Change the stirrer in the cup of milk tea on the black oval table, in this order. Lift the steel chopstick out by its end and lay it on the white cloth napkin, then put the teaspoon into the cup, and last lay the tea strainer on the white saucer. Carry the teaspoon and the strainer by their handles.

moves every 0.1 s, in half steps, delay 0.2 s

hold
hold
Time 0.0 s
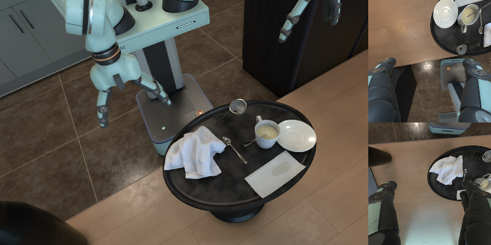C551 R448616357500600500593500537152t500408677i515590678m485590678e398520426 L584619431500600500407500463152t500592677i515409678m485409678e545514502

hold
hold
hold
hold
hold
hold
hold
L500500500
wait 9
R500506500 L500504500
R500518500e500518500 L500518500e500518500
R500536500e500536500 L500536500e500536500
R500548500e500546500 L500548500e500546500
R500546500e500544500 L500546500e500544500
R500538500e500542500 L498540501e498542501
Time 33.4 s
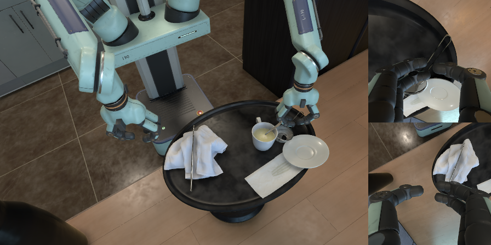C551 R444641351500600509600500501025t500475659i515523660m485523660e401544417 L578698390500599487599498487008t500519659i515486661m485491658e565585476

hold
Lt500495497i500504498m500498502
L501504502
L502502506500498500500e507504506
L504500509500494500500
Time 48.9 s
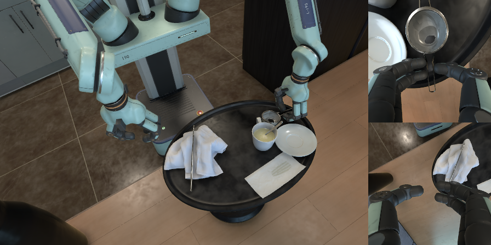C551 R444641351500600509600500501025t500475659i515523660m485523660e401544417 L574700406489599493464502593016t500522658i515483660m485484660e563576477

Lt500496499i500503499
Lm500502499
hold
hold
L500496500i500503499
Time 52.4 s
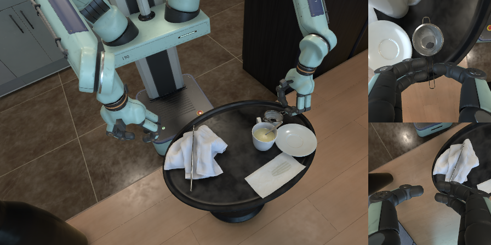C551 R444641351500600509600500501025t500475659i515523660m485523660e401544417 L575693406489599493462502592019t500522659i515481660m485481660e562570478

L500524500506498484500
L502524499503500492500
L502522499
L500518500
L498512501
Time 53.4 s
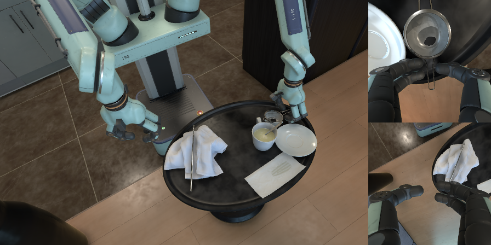C551 R444641351500600509600500501025t500475659i515523660m485523660e401544417 L575701406506600500460502592024t500524658i515478660m485477660e555572470

Lt500497500i500502500m500502500
Lt500494500i500505500m500505500
Li500505500m500505500
Lt500496500i500505500m500505500
Lt500502500i500501500m500501500
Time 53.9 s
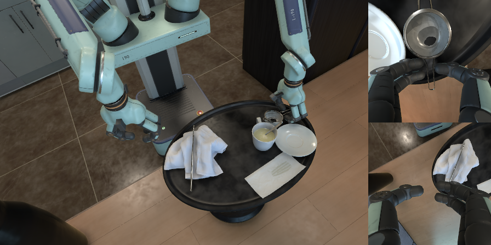C551 R444641351500600509600500501025t500475659i515523660m485523660e401544417 L576701406505600500460502592018t500521658i515481660m485480660e555572470

Lt500500499i500501499m500501499
Lt500498498i500502498m500502498
Lt500495497i500503498m500503498
Lt500496498
Lt500496498i500503499m500503499
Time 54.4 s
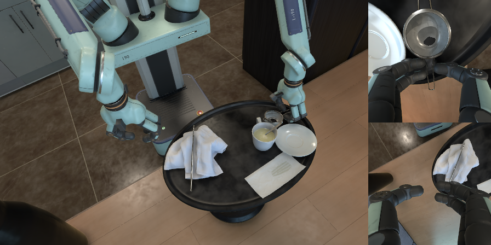C551 R444641351500600509600500501025t500475659i515523660m485523660e401544417 L575701406505600500460502592015t500520658i515483660m485482660e555572470

Lt500496499
Li500504499
hold
Lm500504499
hold
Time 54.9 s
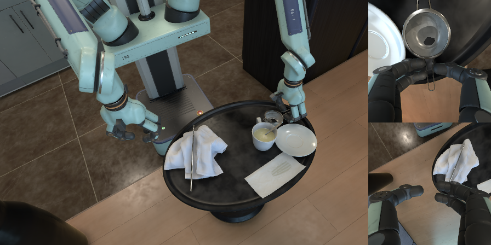C551 R444641351500600509600500501025t500475659i515523660m485523660e401544417 L575701406506600500460502592014t500519658i515483660m485482659e555572470

hold
L500494500
L500488500
L500480500
L500474500
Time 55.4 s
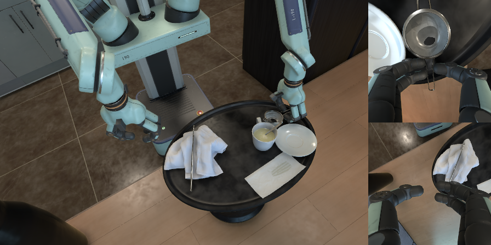C551 R444641351500600509600500501025t500475659i515523660m485523660e401544417 L576700406506600500460502592014t500520658i515483660m485483660e555571470

L500468500
L500464500
L500466500
L498476501
L500486500
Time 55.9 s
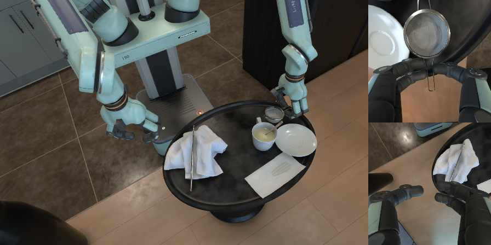C551 R444641351500600509600500501025t500475659i515523660m485523660e401544417 L576692406506600500460503592014t500520658i515483660m485483660e554565472

L500494500
hold
hold
L504500500500498500500
L510498498500494500500
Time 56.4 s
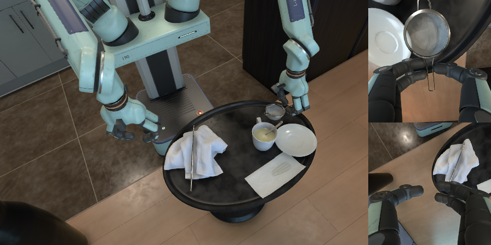C551 R444641351500600509600500501025t500475659i515523660m485523660e401544417 L575690406506600500460503592014t500520658i515483660m485483660e554564473

L519496494500488500500
L524494490500480500500
L525496487500468500500
L522498484498458501500
L516498480498454501500
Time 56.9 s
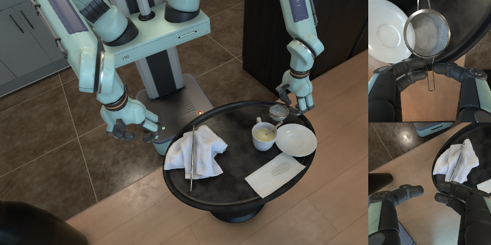C551 R444641351500600509600500501025t500475659i515523660m485523660e401544417 L580689404506600500450502587014t500520658i515483660m485483660e554567471

L509498479500454500500
L501500476500454500500
L496504476500454500500
L492502471500454500500e487526479
L488504466500456500500
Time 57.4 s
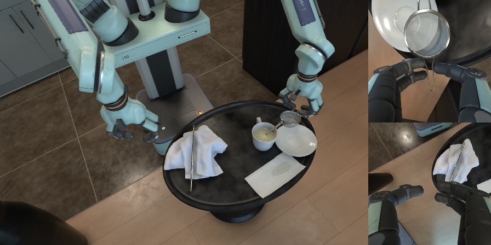C551 R444641351500600509600500501025t500475659i515523660m485523660e401544417 L582689399504600502419502559014t500520658i515483660m485483660e551572466

L485508459500458500500
L483512455500460500500
L483518455500472500500
L488522462499486498500
L494526476499494498500
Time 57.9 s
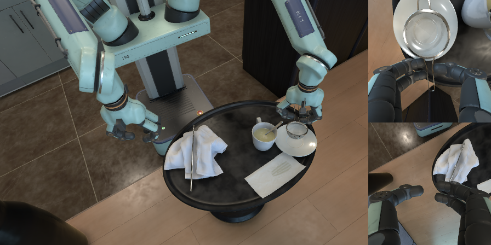C551 R444641351500600509600500501025t500475659i515523660m485523660e401544417 L578692389503600504403502524014t500520658i515483660m485483660e545584458

L497526488
L501524497
L500520500
L502512499
L500508500
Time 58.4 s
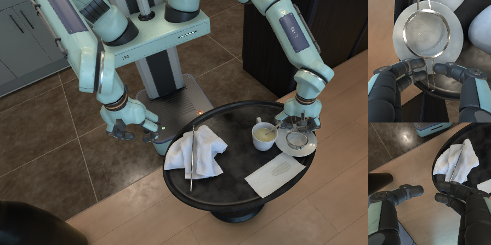C551 R444641351500600509600500501025t500475659i515523660m485523660e401544417 L577699385503600504402502520014t500520658i515483660m485483660e543592456

hold
L498502501
hold
hold
Lt500495498i500504498m500503500
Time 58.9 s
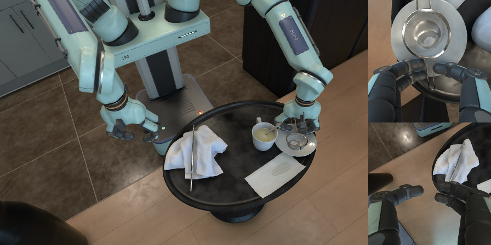C551 R444641351500600509600500501025t500475659i515523660m485523660e401544417 L577700385504600504402503520014t500520658i515483660m485483660e543593456

Lt500497499i500503499m500502500
Lt500499500i500501500m500501500
L500500500t500501500i500499500m500500499
L500498500m500499500
Lt500501500i500499500
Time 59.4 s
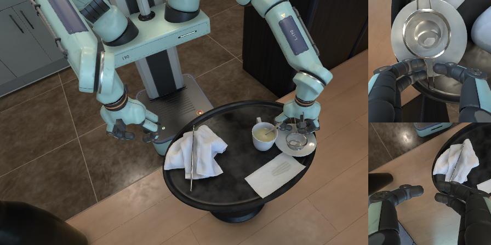C551 R444641351500600509600500501025t500475659i515523660m485523660e401544417 L577700385504600504402503520015t500520659i515483660m485483660e543593456

L500494500i500499500m500498500
L500488500t500504500i500496500m500496500
L500478500t500508500i500492500m500492500
L500470500t500506500
L501458502m500496500
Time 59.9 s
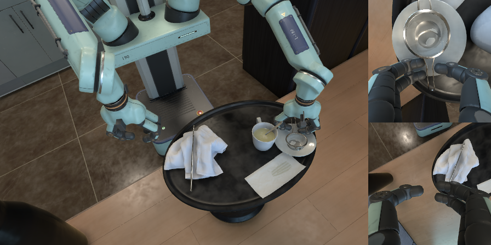C551 R444641351500600509600500501025t500475659i515523660m485523660e401544417 L577697385504600504402503520024t500525659i515479660m485478660e543591456

L502448506501500502500
L510436513
L517430525
L524428536
L527434543
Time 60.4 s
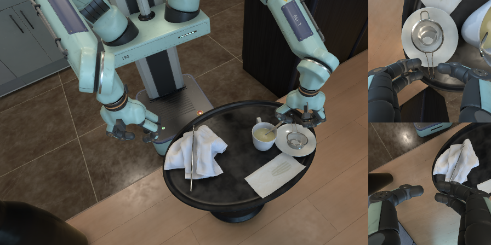C551 R444641351500600509600500501025t500475659i515523660m485523660e401544417 L579685386503600504402502520031t500528659i515474661m485474660e544578459

L527442543
L524450536
L516464523
L508478514
L502490506
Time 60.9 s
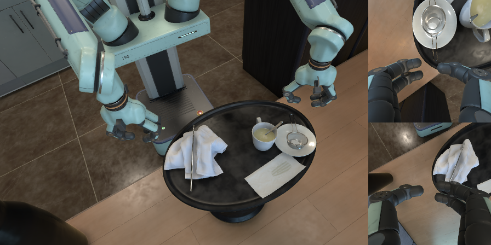C551 R444641351500600509600500501025t500475659i515523660m485523660e401544417 L585669396503600504402502520031t500528659i515474661m485474660e548564467

hold
hold
hold
hold
hold
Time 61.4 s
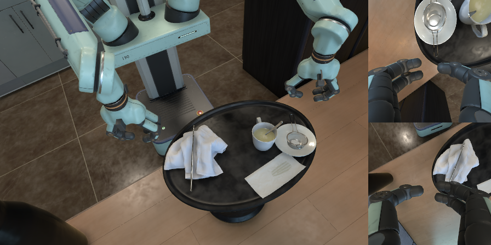C551 R444641351500600509600500501025t500475659i515523660m485523660e401544417 L586667397503600504402502520031t500528659i515474661m485474660e548563468

hold
hold
hold
hold
hold
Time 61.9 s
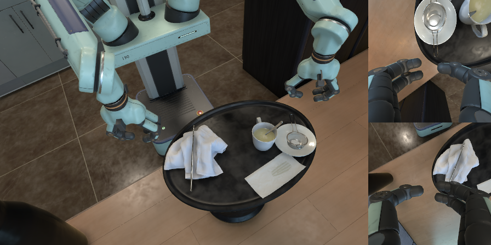C551 R444641351500600509600500501025t500475659i515523660m485523660e401544417 L586667397503600504402502520031t500528659i515474661m485474660e548563468

hold
hold
hold
hold
hold
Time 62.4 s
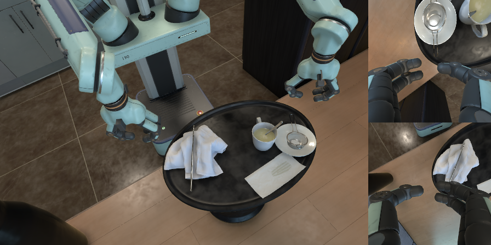C551 R444641351500600509600500501025t500475659i515523660m485523660e401544417 L586667397503600504402502520031t500528659i515474661m485474660e548563468

hold
hold
hold
hold
hold
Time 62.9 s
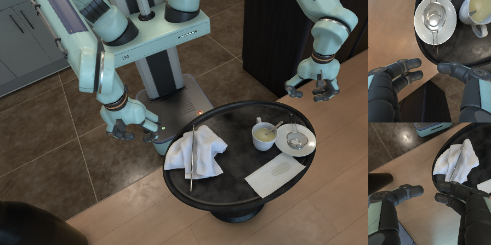C551 R444641351500600509600500501025t500475659i515523660m485523660e401544417 L586667397503600504402502520031t500528659i515474661m485474660e548563468

done
